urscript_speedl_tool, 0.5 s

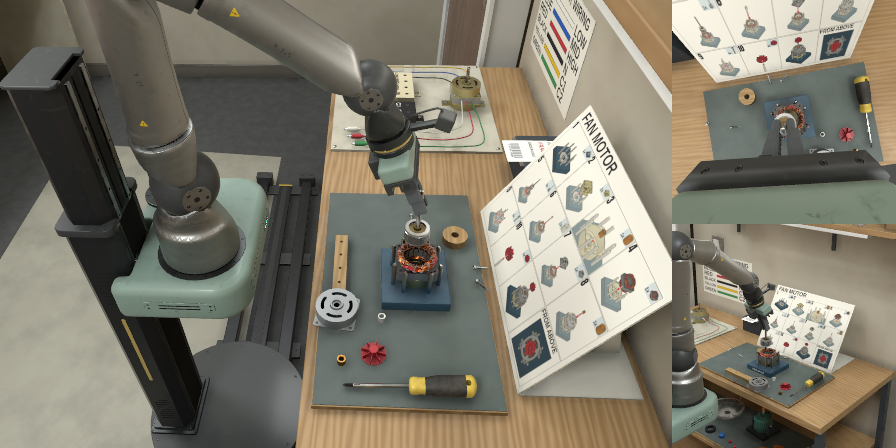R 126 605 673, 39 92 -6, -14 0 -99, 7. Base. Camera 802, -1 69 72, 100 2 0

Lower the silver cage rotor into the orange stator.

speedl(in_tool([-0.008, 0.010, 0.028, -0.01, 0.00, 0.03]), a=5)
rq_move(255)
set_base([0.000, 0.000, 0.000])
